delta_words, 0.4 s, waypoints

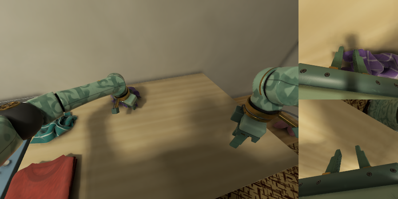R 279 370 223, 0 100 -1, -58 -1 -81, 36. L -95 485 485, 19 93 33, -86 0 51, 24. Base. Head 0 42. Camera 1281, 0 67 74, 100 0 0

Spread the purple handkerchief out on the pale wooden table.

R right 0 L down 3 tipnear 1 close 5 B500500500
